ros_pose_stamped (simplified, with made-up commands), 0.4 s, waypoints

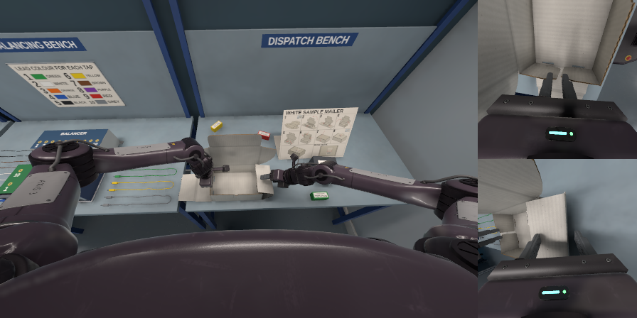R 442 -161 85, 32 49 -81, 0 -85 -52, 68. L 449 123 82, 17 0 -99, -99 2 -17, 18. Base. Camera 119 -5 792, 53 -2 -85, -3 -100 0
right_pose: {position: {x: 0.4419, y: -0.1613, z: 0.0847}, orientation: {x: -0.951, y: 0.045, z: -0.153, w: 0.267}}
right_gripper: {position: 0.0683}
left_pose: {position: {x: 0.4492, y: 0.1230, z: 0.0816}, orientation: {x: -0.697, y: 0.712, z: -0.060, w: 0.059}}
left_gripper: {position: 0.0185}
base: {forward: 0.0000, left: 0.0000, turn_left: 0.000}

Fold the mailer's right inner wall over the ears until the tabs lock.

right_pose: {position: {x: 0.4436, y: -0.1113, z: 0.0847}, orientation: {x: -0.973, y: 0.026, z: -0.186, w: 0.130}}
right_gripper: {position: 0.0397}
left_pose: {position: {x: 0.4472, y: 0.1250, z: 0.0678}, orientation: {x: -0.698, y: 0.712, z: -0.055, w: 0.056}}
left_gripper: {position: 0.0196}
base: {forward: 0.0000, left: -0.0002, turn_left: -0.001}
